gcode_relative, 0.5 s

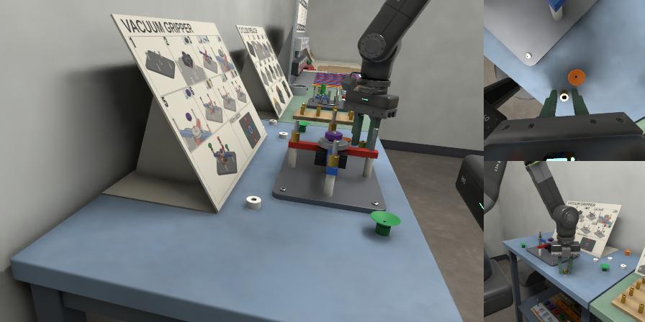R 381 -137 15, 0 0 -100, 84 -54 0, 28. Camera 426 703 257, 27 -89 -36, -95 -31 5

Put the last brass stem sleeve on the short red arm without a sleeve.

G91 G1 X-0.4 Y-0.5 Z1.0 A0.0 B0.0 C0.0 S8.3
